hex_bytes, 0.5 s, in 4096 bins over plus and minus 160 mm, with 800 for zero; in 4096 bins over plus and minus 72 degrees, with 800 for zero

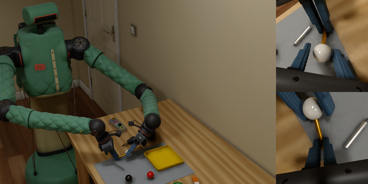R -131 1101 1468, 42 90 6, 14 0 -99, 8. L -68 1086 1477, -61 70 -36, 7 51 86, 46. Camera 1117, -1 44 90, 100 2 0

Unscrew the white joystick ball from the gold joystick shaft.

7FA7FE7FB800800801FFE8057F28117F97F8804EA9
